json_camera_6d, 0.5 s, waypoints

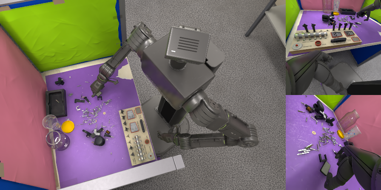R -282 -18 1446, -15 27 95, -65 70 -30, 30, tips 13 10 91, 13 69 91, 5 36 62, -8 34 56, -18 33 50. L 139 205 1368, 5 -37 93, 89 -40 -21, 81, tips 13 10 103, 18 -89 104, 3 -90 105, -11 -90 102, -24 -88 86. Base. Camera 1385, 4 -36 -93
{"right": {"position": [-0.282, -0.018, 1.446], "rotation": [0.743, 0.665, -0.075, -0.653, 0.696, -0.298], "gripper": 0.030, "thumb": [0.013, 0.010, 0.091], "index": [0.013, 0.069, 0.091], "middle": [0.005, 0.036, 0.062], "ring": [-0.008, 0.034, 0.056], "little": [-0.018, 0.033, 0.050]}, "left": {"position": [0.139, 0.205, 1.368], "rotation": [-0.452, -0.836, -0.311, 0.891, -0.403, -0.212], "gripper": 0.081, "thumb": [0.013, 0.010, 0.103], "index": [0.018, -0.089, 0.104], "middle": [0.003, -0.090, 0.105], "ring": [-0.011, -0.090, 0.102], "little": [-0.024, -0.088, 0.086]}, "base": [0.000, 0.000, 0.000]}

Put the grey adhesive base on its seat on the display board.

{"right": {"position": [-0.286, -0.008, 1.479], "rotation": [0.743, 0.665, -0.075, -0.653, 0.697, -0.298], "gripper": 0.030, "thumb": [0.013, 0.010, 0.090], "index": [0.013, 0.069, 0.091], "middle": [0.005, 0.036, 0.062], "ring": [-0.008, 0.033, 0.056], "little": [-0.018, 0.033, 0.048]}, "left": {"position": [0.139, 0.205, 1.368], "rotation": [-0.452, -0.836, -0.311, 0.891, -0.403, -0.212], "gripper": 0.081, "thumb": [0.013, 0.010, 0.103], "index": [0.018, -0.089, 0.104], "middle": [0.003, -0.090, 0.105], "ring": [-0.011, -0.090, 0.102], "little": [-0.024, -0.088, 0.086]}, "base": [0.000, 0.000, 0.000]}
